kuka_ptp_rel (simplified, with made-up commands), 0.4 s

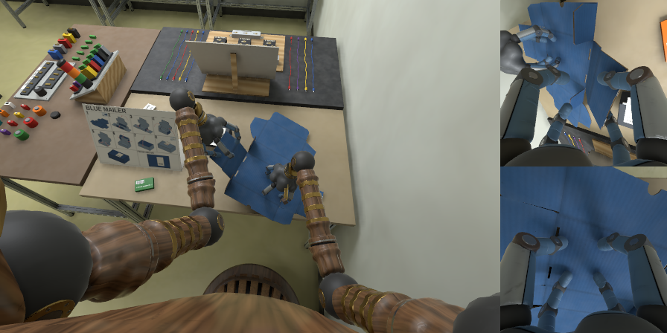R joints -21 4 5 90 14 -85 -30, 569 -27 42, 7 28 -96, 68 69 25, 81, tips 0 -51 180, 47 0 179, -8 49 179, -48 2 177. L joints -33 22 54 96 10 -117 -68, 635 195 207, 2 -45 -89, -58 72 -38, 73, tips 0 46 178, 47 0 178, 0 -47 179, -62 0 184. Torso joints 572. Base. Camera 99 10 1020, 49 8 -87, 16 -99 0

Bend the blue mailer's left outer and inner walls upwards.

R: PTP_REL {A1 0.02, A2 -0.08, A3 0.01, A4 0.05, A5 0.01, A6 0.02, A7 -0.04}
R: GRIP(71.2)
R: SET_thumb({thumb_x 0.0, thumb_y 1.2, thumb_z -0.1})
R: SET_middle({middle_x 5.5, middle_y -2.8, middle_z -1.3})
R: SET_ring({ring_x 2.1, ring_y -1.2, ring_z 0.2})
L: PTP_REL {A1 -0.10, A2 -0.12, A3 0.04, A4 0.00, A5 0.09, A6 0.12, A7 0.05}
L: GRIP(98.2)
